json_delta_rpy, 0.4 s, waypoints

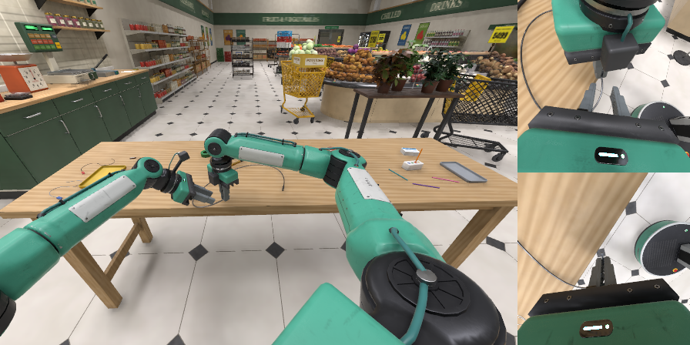R 610 -356 62, 0 0 -100, -100 -3 0, 3. L 620 -301 85, -27 -71 -65, -93 36 -1, 30. Camera 122 -64 526, 61 -57 -54, -68 -73 0

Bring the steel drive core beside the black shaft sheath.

{"right": {"position": {"x": -0.4, "y": 0.4, "z": -0.3}, "rotation": {"roll": 0.0, "pitch": 0.0, "yaw": 0.2}, "grip": 0.00}, "left": {"position": {"x": -0.7, "y": -1.9, "z": -2.4}, "rotation": {"roll": -0.4, "pitch": 0.6, "yaw": 0.7}}}
